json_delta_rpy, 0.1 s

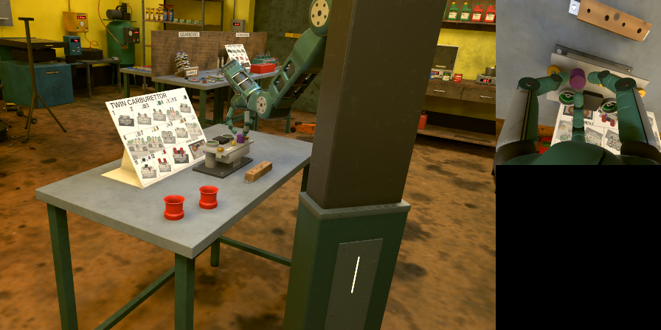R 575 60 140, 0 0 -100, -51 86 0, 36, tips 0 -26 153, 23 13 152, -23 13 152. Base. Camera -820 511 545, 89 -31 -35, -30 -95 7

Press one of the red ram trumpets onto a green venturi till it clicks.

{"arm": {"grip": 0.24}}
